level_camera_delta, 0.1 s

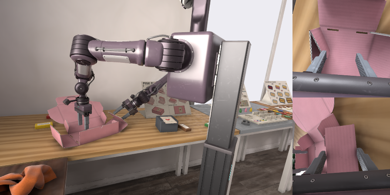R -161 386 1054, -77 63 -10, 51 70 50, 69. L -326 383 869, 1 100 -3, -71 3 71, 66. Base. Camera 1261, 1 23 97, 100 -6 0

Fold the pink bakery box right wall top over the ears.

R501497505500501502485 L498500498500500500499 B500500500
